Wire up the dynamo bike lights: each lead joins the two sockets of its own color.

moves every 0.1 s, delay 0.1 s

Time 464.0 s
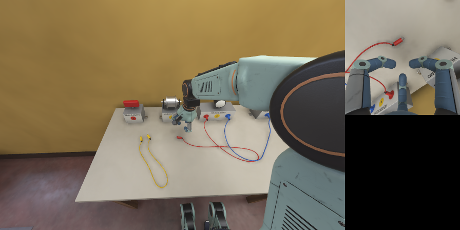C546 R509621349491599509467489594032t500476633i521512633m480512632e541518274 E498546

R439511492496488502500
R442515493496488502500
R446519494497489502500
R454521495497490502500
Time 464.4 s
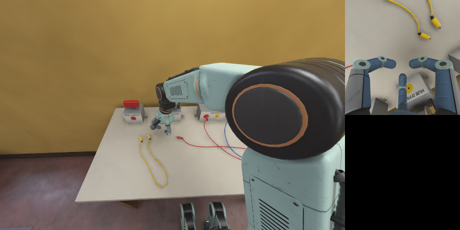C546 R483627346489599502451493587032t500476633i521512633m480512632e530525281 E498546

R462521495497491502500
R473517496498494501500
R482512498499496501500
R490506499
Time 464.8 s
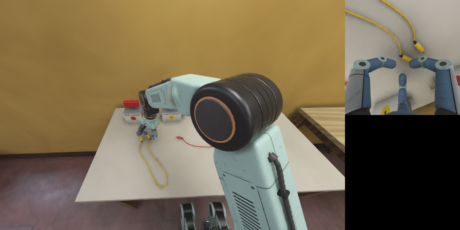C546 R468635344488599497442496581032t500476633i521512633m480512632e522532286 E498546

R496503500
hold
hold
hold
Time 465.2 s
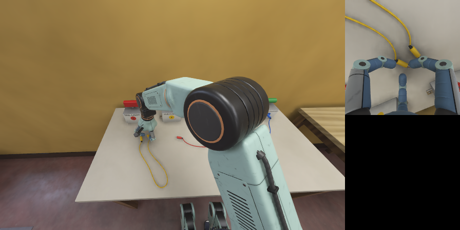C546 R466636344487599496441495581032t500476633i521512633m480512632e521532287 E498546

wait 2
R501502499
R501504499
R502504499
R502504499
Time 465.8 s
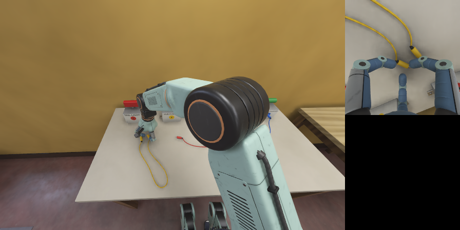C546 R467637343487599496441495581032t500476633i521512633m480512632e521532287 E498546

R501505499501501500500
R501505499
R501505499
R501505499
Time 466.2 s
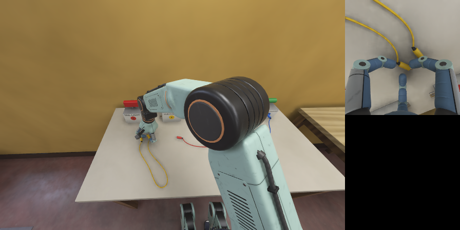C546 R467639343487599497442495581032t500476633i521512633m480512632e521532287 E498546

R501505499
R500504500
R500505500
R500505500
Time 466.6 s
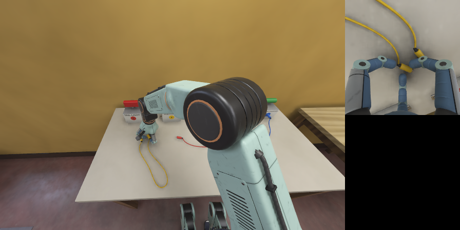C546 R467641343487599497442495581032t500476633i521512633m480512632e521533287 E498546

R501505500
R500505500
R500506500
R500500500
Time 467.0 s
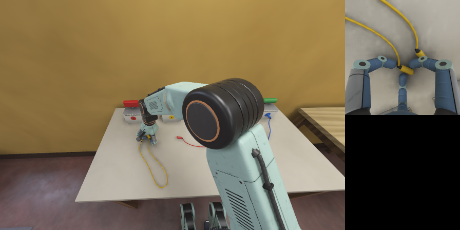C546 R467643343487599497442494581031t500477632i521512633m480512632e521534288 E498546

Rm499500501
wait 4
Rt500501500i499499500m500499501
Rt500511500i491495500m509494501
Rt500502499i497498498m502498499
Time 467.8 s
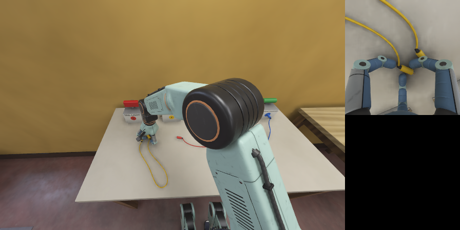C546 R467643343487599497442495581030t500477633i520511633m480512632e521534288 E498546

Rt500502499i497498498m503499498
Rt500501499i497499498m502499498
R500500499
Rt500503501i497499502m503498502
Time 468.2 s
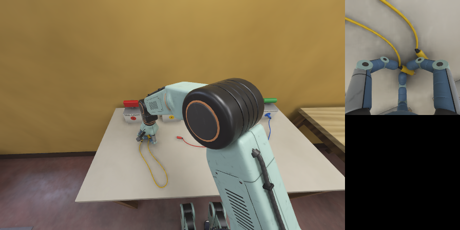C546 R467643343487599497442495581019t500482632i515509631m485509631e521534288 E498546

R500500500t500504501i498498502
Rt500501501i500500501m501500501
Rt500502499i497498498m503499498
Rt500502499m503498498
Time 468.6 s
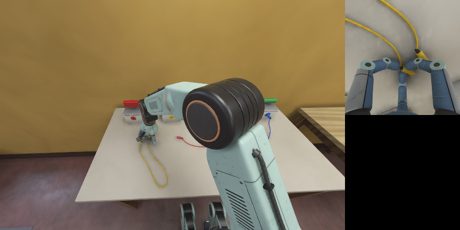C546 R467643343487599497442495581015t500485633i513508633m487508633e521534288 E498546

hold
hold
hold
R500501500
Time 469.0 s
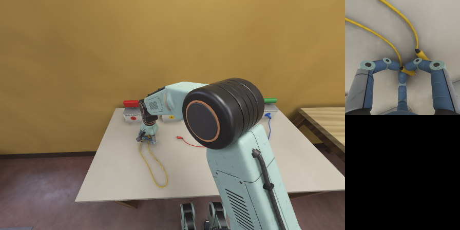C546 R467643343487599497442495581013t500485632i512507632m487507632e521534288 E498546

hold
hold
R500495500
R502488500
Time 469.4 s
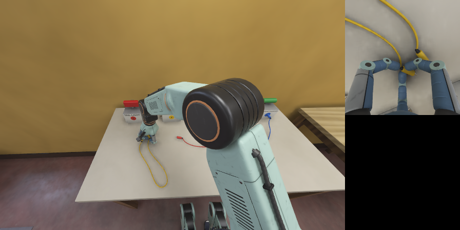C546 R467642343487599497442495581013t500486632i512507632m487507632e521533287 E498546

R509480501500502500500
R520475501500504499500
R534477501501506499500
R544482501502507499500
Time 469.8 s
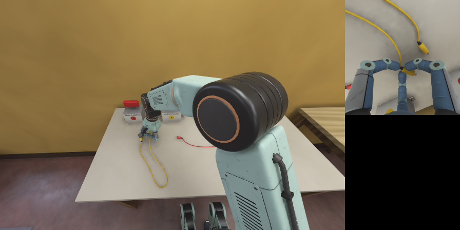C546 R476633343488599499446494584013t500486632i512507632m487507632e527527283 E498546

R551488502501508499500
R555491502501509498500
R558494502501510498500
R557496502502510498500
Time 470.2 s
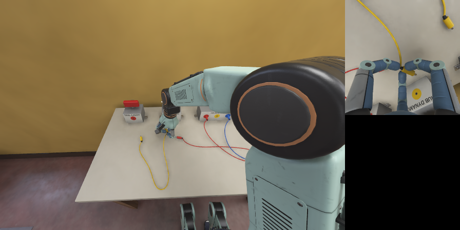C546 R500629344489599502458493590013t500486632i512507632m487507632e538520277 E498546

R558498502502509498500
R557499501501509498500
R558501502501510498500
R558502502501510497500
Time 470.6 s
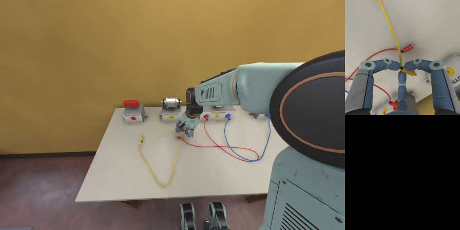C546 R525628344491599506471492595013t500486632i512507632m487507632e547516272 E498546

R558503502501509497500
R557504502501509497500
R557504505501510497500
R556505509501510497500
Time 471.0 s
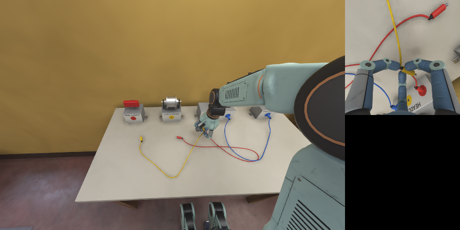C546 R550630346496600509485491598013t500486632i512507632m487507632e552515271 E498546

R554506515501509498500
R548507522501508498500
R533507530501505498500
R519506534501503498500
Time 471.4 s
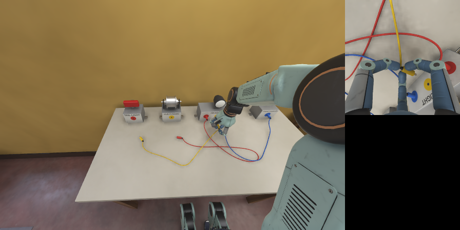C546 R570633355498599510496490599013t500486632i512507632m487507632e557520279 E498546

R507505528
R502503521
R499502512
R499501506
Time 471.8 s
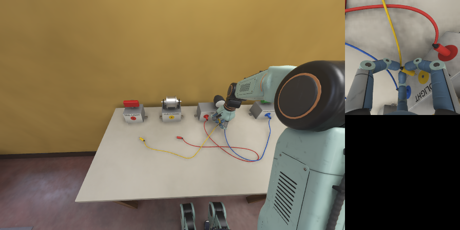C546 R572634364500599510497490599013t500486632i512507632m487507632e559525286 E498546

hold
hold
hold
R500500501
R499500503
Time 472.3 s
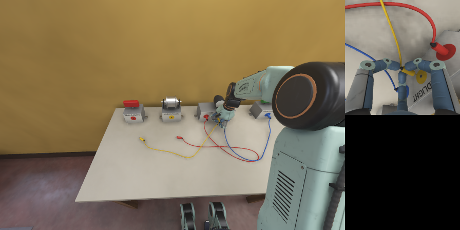C546 R572634365500599511497489599013t500486632i512507632m487507632e559525286 E498546

R499500505500499500500
R499500505
R499500505
R499500505
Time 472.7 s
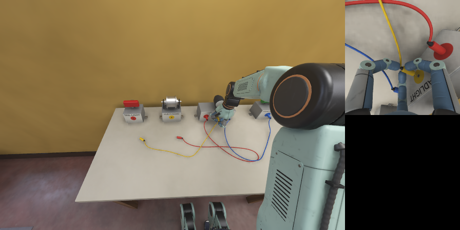C546 R572634367500599511496489599013t500486632i512507632m487507632e559527288 E498546

R500500505
R500500505
R500500504i497499499
hold
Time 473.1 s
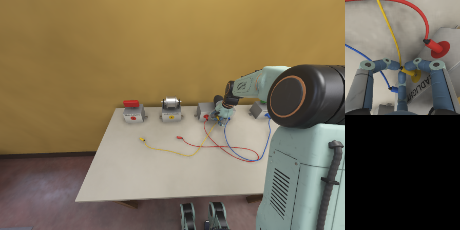C546 R572634369500599510496490599013t500485633i512506632m487506632e559528289 E498546

R500500500
Rm503500499
hold
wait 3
R500499500501500501500t500505497i494497497m506498497
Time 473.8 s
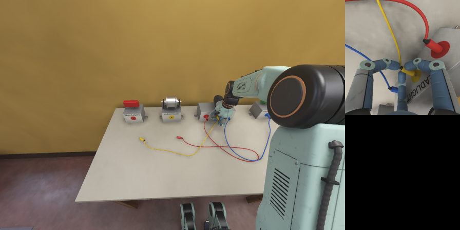C546 R572634368500599511496489599013t500485633i512506632m487506632e559527289 E498546

R500498500504500501500t500509495i490495493m510495493
R501497500505500500500t500511492i486493489m514493489
R501497500505500500500t500511493i486493489m515493489
R501498501504500500500
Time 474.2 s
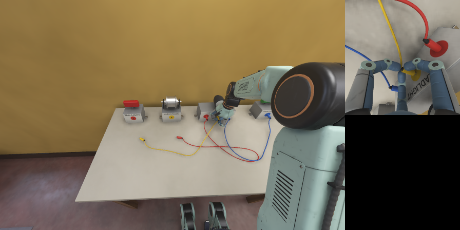C546 R572633368499599517496483598009t500488630i511505632m488505632e559525286 E498546

hold
R500499502
R500500504
R500500506
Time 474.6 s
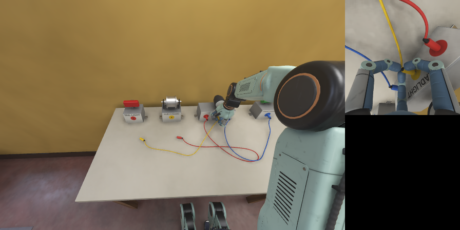C546 R572633369499598518496482598009t500488630i511505632m488505632e559525286 E498546

R500499507
R500499508
R500499509
R500499510
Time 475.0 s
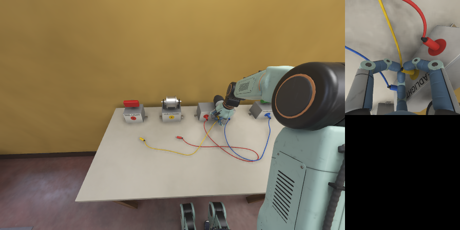C546 R572633370499598518496482598009t500487631i511504632m488503632e559526287 E498546

R500499510
R499500509
R499499511
R500499512
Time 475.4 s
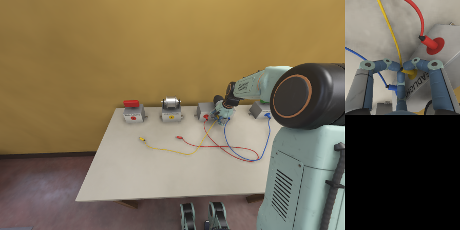C546 R571633372499598519496481598009t500486631i511503632m488502632e559526288 E498546

R500499514
R499499515
R500501502
hold
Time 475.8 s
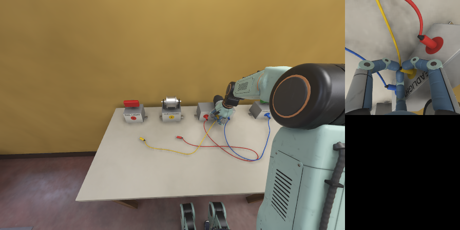C546 R571633372499598520496480598010t500485631i511502632m488502632e559526287 E498546

R500500503
hold
hold
hold
R500499503t500509496i488497492m512497492
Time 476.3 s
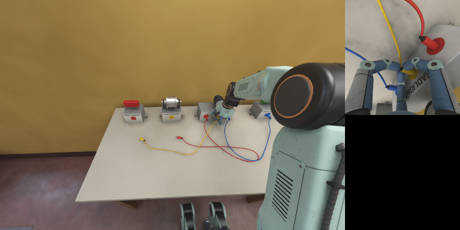C546 R572634371499598519496481598009t500486631i511503632m488503632e559526287 E498546

R500498502i489497493m511498493
R500498500t500507497i490498493m510498493
R500499499i490498494m510498494
R500499498i491497494
R500499497i491497494m509498494
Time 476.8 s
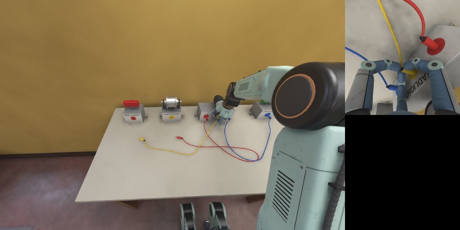C546 R572633370499598519496481598009t500488631i511505633m488505633e559525286 E498546

Rt500506498m509497494
R500499498
hold
Rm509496494
Rt500504498i492496495m508496495
Rt500503498
Ri493496495
Rm507497495
Rt500499499i498499497m503499497
Rt500494500i503502498m498502498
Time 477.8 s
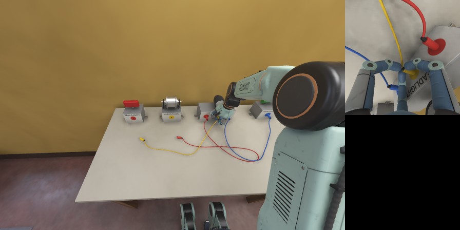C546 R572633369499598518496482598010t500489632i512506633m488506633e559525286 E498546

Rt500491501i506504499m495503499
Rm495504500
hold
Rt500499500m499501500
